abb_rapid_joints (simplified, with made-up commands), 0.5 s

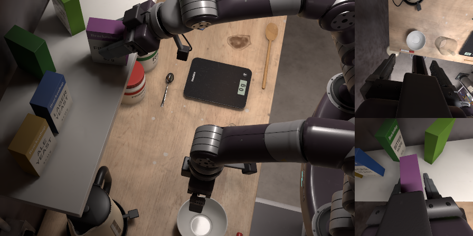R joints -22 29 -6 70 -20 37 25, 649 -2 609, 79 9 -61, 12 -99 0, 50. L joints 0 12 -3 116 0 55 0, 395 189 409, 0 0 -100, 0 -100 0, 94. Torso joints 910. Camera 397 540 1397, 8 -45 -89, -97 -24 3
T_ROB_R: MoveAbsJ [-21.8,29.1,-6.3,70.0,-19.7,37.4,25.2], v10, fine, tool0;
T_ROB_R: g_MoveTo 49.5;
T_ROB_L: MoveAbsJ [0.0,12.0,-3.1,116.1,0.0,55.1,0.0], v10, fine, tool0;
T_ROB_L: g_MoveTo 94.0;
Set_torso [910.1];

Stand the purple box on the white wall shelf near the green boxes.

T_ROB_R: MoveAbsJ [-23.3,21.0,-4.8,78.8,-22.5,35.8,28.8], v80, fine, tool0;
T_ROB_L: MoveAbsJ [0.0,11.8,-3.1,116.3,0.0,55.0,0.0], v10, fine, tool0;
